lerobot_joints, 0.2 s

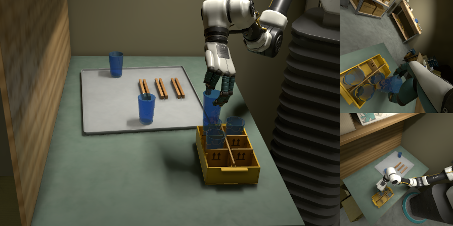R joints 38 2 90 22 -93 -49, 601 -200 195, 20 -17 -97, 63 77 0, 46, tips 15 15 124, 24 75 125, 6 76 125, -10 43 56, -22 41 51. Torso joints 454. Base. Camera 1608 221 756, -76 -42 -50, -50 86 4
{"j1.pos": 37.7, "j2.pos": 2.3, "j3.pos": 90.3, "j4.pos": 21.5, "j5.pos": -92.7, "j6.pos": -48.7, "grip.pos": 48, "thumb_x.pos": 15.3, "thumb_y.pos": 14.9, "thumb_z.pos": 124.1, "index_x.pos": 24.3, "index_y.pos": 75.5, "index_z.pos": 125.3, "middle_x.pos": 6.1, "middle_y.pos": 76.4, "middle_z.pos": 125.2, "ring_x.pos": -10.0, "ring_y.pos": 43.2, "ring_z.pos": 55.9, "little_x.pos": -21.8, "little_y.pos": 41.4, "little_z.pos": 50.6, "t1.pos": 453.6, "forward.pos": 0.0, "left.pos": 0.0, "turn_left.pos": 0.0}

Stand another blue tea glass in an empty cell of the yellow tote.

{"j1.pos": 41.2, "j2.pos": -4.0, "j3.pos": 84.2, "j4.pos": 19.8, "j5.pos": -92.2, "j6.pos": -54.7, "grip.pos": 32, "thumb_x.pos": 16.0, "thumb_y.pos": 26.9, "thumb_z.pos": 122.4, "index_x.pos": 23.6, "index_y.pos": 69.2, "index_z.pos": 124.4, "middle_x.pos": 5.9, "middle_y.pos": 69.9, "middle_z.pos": 123.3, "ring_x.pos": -10.1, "ring_y.pos": 43.5, "ring_z.pos": 55.7, "little_x.pos": -21.4, "little_y.pos": 41.4, "little_z.pos": 50.6, "t1.pos": 453.6, "forward.pos": 0.1, "left.pos": -0.2, "turn_left.pos": 0.0}
